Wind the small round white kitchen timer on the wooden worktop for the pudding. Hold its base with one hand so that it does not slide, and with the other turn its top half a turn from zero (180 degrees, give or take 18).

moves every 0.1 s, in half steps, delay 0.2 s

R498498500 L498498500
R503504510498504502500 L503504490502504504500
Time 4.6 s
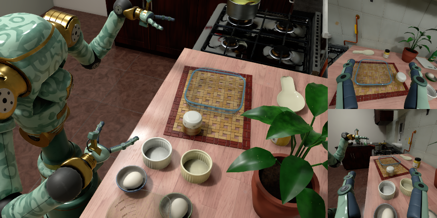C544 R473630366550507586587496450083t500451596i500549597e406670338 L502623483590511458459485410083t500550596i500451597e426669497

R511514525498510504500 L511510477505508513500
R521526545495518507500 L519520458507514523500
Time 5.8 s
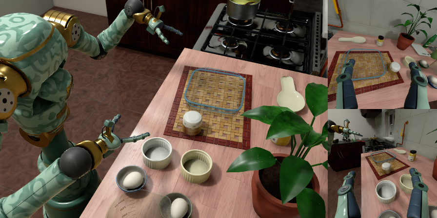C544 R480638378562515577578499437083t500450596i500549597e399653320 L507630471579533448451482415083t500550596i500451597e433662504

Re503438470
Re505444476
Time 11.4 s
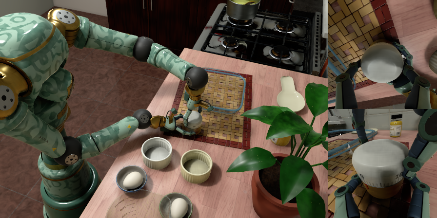C544 R523687425595529512512500401058t500466597i500535597e428675387 L524679424500600500433500426058t500534597i500465597e481641471

L496498498500600500500
L498498500500610500500
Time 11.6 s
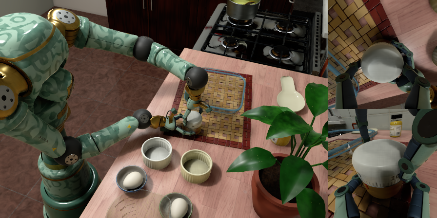C544 R523687425595529512512500401058t500466596i500535597e428675387 L524679424500600500418500442058t500534596i500465597e481640471

L498498498500612500500
L496498498500612500500e506482503
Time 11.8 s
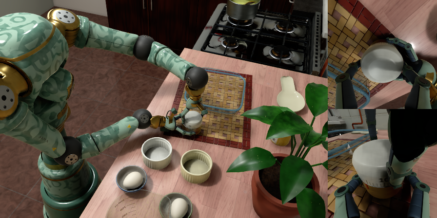C544 R523687425595529512512500401058t500466596i500535597e428675387 L524679424500600500403500477058t500534596i500465597e482639472

L496498498500612500500
L498498500500614500500
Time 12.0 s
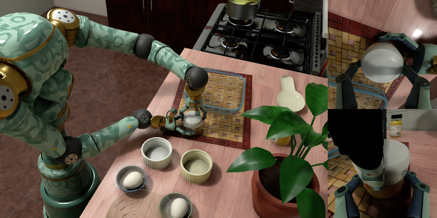C544 R523687425595529512512500401058t500466596i500535597e428675387 L524679424500600500402500518058t500534596i500465597e482637472

L498498498500614500500
L496498498500612500500
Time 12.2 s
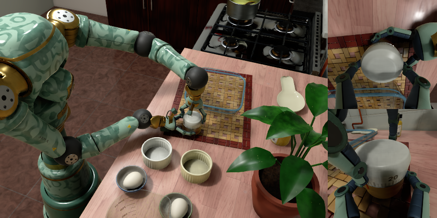C544 R523687425595529512512500401058t500466596i500535597e428675387 L524679424500600500417500555058t500534596i500465597e483636473

L496498498500612500500
L496498498500614500500
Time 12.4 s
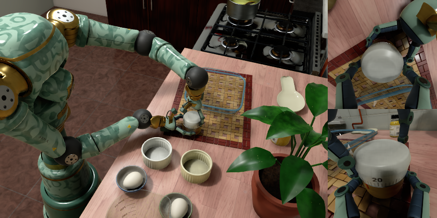C544 R523687425595529512512500401058t500466596i500535597e428675387 L524679424500600500446500584058t500534596i500465597e483635473

L496498498500614500500
L496498500502612500500
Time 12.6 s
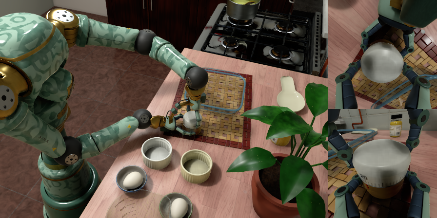C544 R523687425595529512512500401058t500467596i500535597e428675387 L524679424500600500484500599058t500534596i500465597e483635473

L496498500502608500500e504486498
L496498498500590500500
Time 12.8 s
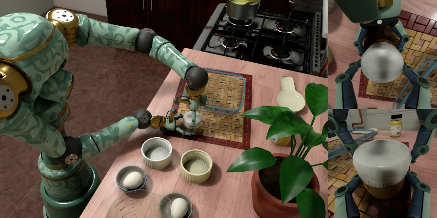C544 R523687425595529512512500401058t500467596i500535596e428675387 L524679424500600500525500597058t500534596i500465597e483634473

L498498498500566500500
L496498500500538500500
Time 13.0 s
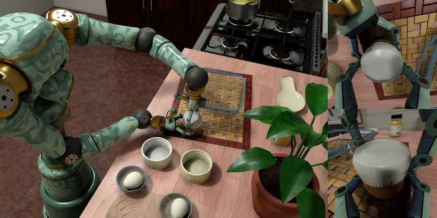C544 R523687425595529512512500401058t500467596i500535596e428675387 L524679424500600500559500581058t500534596i500465597e484632473

hold
hold
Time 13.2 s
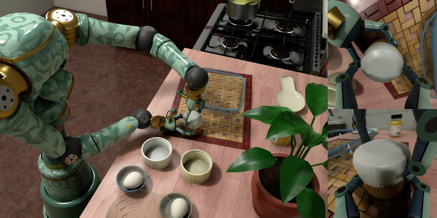C544 R523687425595529512512500401058t500467596i500535596e428675387 L524679424500600500574500568058t500534596i500465597e484632473

hold
Rt500526495i500458487 Lt500474495i500541487
